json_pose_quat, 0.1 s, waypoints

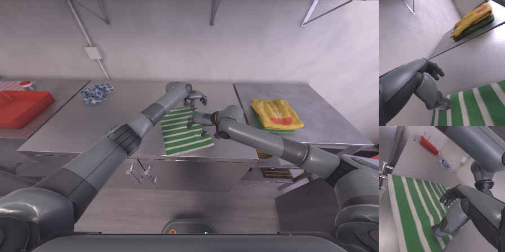R 549 -36 45, 13 19 -97, 54 81 23, 65, tips 17 6 123, 27 87 125, 6 88 124, -16 85 121. L 743 -59 45, 14 -20 -97, -52 82 -24, 65, tips 16 -6 124, 27 -88 125, 6 -88 125, -16 -87 121. Base. Head 0 49. Camera 128 0 554, 66 0 -75, 0 -100 0
{"right": {"position": [0.549, -0.036, 0.045], "rotation": [0.034, 0.288, 0.951, 0.109], "gripper": 0.065, "thumb": [0.017, 0.006, 0.123], "index": [0.027, 0.087, 0.125], "middle": [0.006, 0.088, 0.124], "ring": [-0.016, 0.085, 0.121]}, "left": {"position": [0.743, -0.059, 0.045], "rotation": [0.039, -0.280, 0.952, -0.114], "gripper": 0.065, "thumb": [0.016, -0.006, 0.124], "index": [0.027, -0.088, 0.125], "middle": [0.006, -0.088, 0.125], "ring": [-0.016, -0.087, 0.121]}, "base": [0.000, 0.000, 0.000], "head": [0.000, 0.849]}

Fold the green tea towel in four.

{"right": {"position": [0.549, -0.039, 0.051], "rotation": [0.034, 0.289, 0.951, 0.108], "gripper": 0.062, "thumb": [0.017, 0.008, 0.123], "index": [0.027, 0.086, 0.125], "middle": [0.006, 0.087, 0.124], "ring": [-0.016, 0.086, 0.121]}, "left": {"position": [0.742, -0.053, 0.051], "rotation": [0.041, -0.290, 0.950, -0.113], "gripper": 0.060, "thumb": [0.017, -0.008, 0.124], "index": [0.027, -0.087, 0.125], "middle": [0.006, -0.086, 0.125], "ring": [-0.016, -0.088, 0.121]}, "head": [-0.002, 0.849]}
